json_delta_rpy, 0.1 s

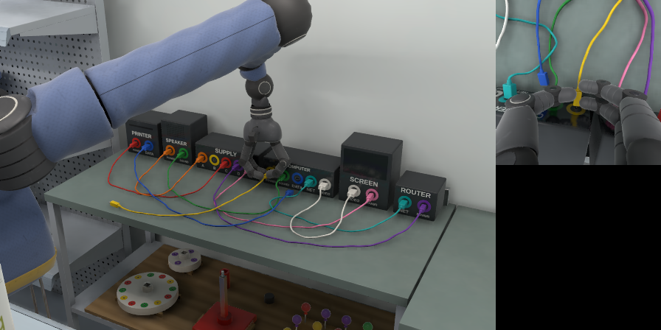R 837 -171 40, -5 -12 -99, -27 96 -10, 3, tips 0 -15 159, 15 10 160, -15 13 160. Base. Camera -396 -1181 824, 68 60 -42, 65 -76 -2

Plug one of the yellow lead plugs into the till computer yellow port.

{"arm": {"position": {"x": 0.4, "y": 1.1, "z": -0.1}, "grip": 0.00}}
